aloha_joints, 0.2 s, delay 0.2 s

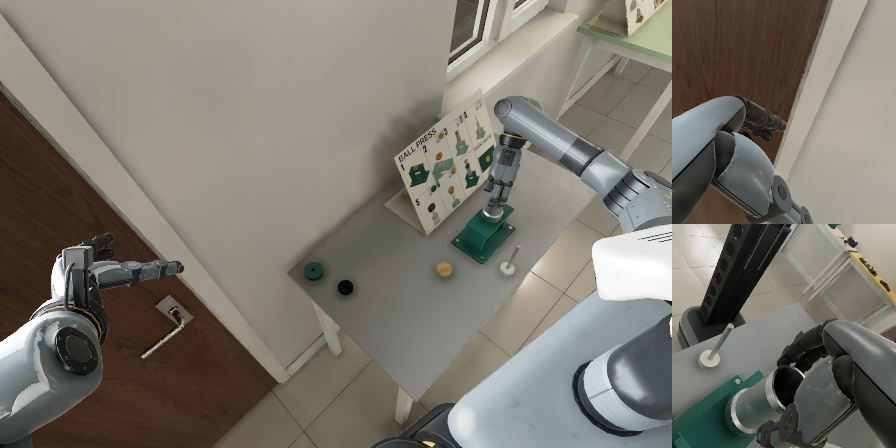R joints 28 57 -19 67 93 -107 -118, 483 -454 222, 1 0 -100, -51 86 0, 60, tips 16 8 123, 27 85 125, 6 85 125, -13 40 67. L joints 71 135 -61 115 -50 42 -127, 496 346 681, 41 -62 -66, -81 -59 5, 96, tips 17 13 122, 29 -106 123, 6 -107 125, -18 -107 121. Torso joints 873. Camera 109 230 1102, 52 -24 -82, -55 -83 -10
[1.240, 2.354, -1.059, 2.001, -0.877, 0.730, -2.215, 1.00, 0.017, 0.013, 0.122, 0.029, -0.106, 0.123, 0.006, -0.107, 0.125, -0.018, -0.107, 0.121, 0.482, 0.998, -0.326, 1.172, 1.626, -1.874, -2.051, 0.63, 0.016, 0.008, 0.123, 0.027, 0.085, 0.125, 0.006, 0.085, 0.125, -0.013, 0.040, 0.067, 0.873]

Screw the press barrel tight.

[1.240, 2.350, -1.061, 1.997, -0.876, 0.731, -2.218, 1.00, 0.017, 0.013, 0.122, 0.029, -0.106, 0.124, 0.006, -0.107, 0.125, -0.018, -0.107, 0.121, 0.485, 0.994, -0.330, 1.168, 1.623, -1.876, -2.046, 0.63, 0.016, 0.008, 0.123, 0.027, 0.084, 0.125, 0.006, 0.085, 0.125, -0.013, 0.041, 0.066, 0.873]
